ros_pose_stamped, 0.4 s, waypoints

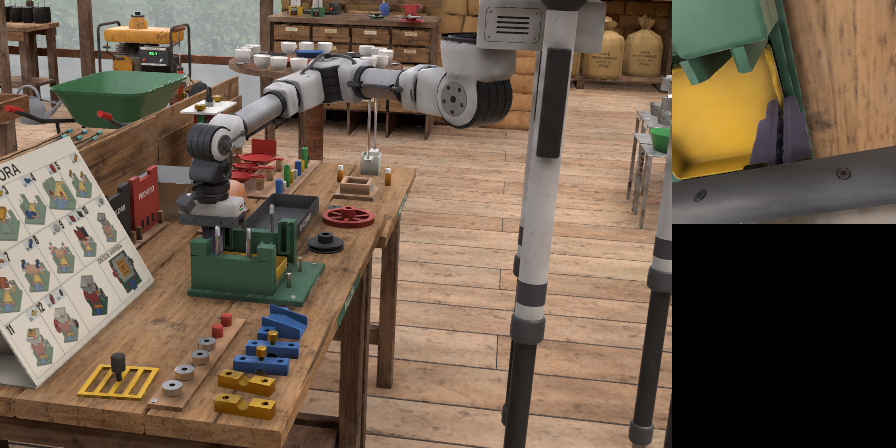R 695 113 835, -1 -1 -100, 100 0 -1, 2. Base. Camera 191 1586 1399, 17 -94 -30, -98 -19 2
pose: {position: {x: 0.6946, y: 0.1130, z: 0.8348}, orientation: {x: -0.708, y: -0.706, z: 0.006, w: 0.002}}
gripper: {position: 0.0024}
base: {forward: 0.0000, left: 0.0000, turn_left: 0.000}

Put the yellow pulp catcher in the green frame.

pose: {position: {x: 0.6949, y: 0.1127, z: 0.8352}, orientation: {x: -0.708, y: -0.706, z: 0.007, w: 0.002}}
gripper: {position: 0.0154}
base: {forward: 0.0001, left: 0.0000, turn_left: 0.000}
